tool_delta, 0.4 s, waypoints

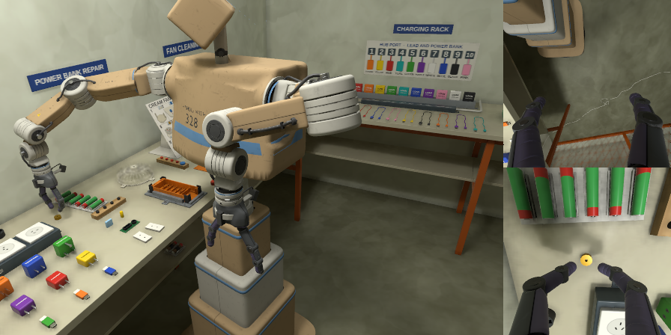R -755 687 1079, 1 100 0, 89 0 -45, 32, tips 0 -25 146, 0 24 147. L -63 538 620, -1 100 0, 78 0 -63, 126, tips 0 75 146, 0 -74 147. Base. Camera 1587, -2 46 89, 100 4 0

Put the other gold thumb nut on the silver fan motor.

R496498536500500501501t500501500i500501500 L500500500 B500500500
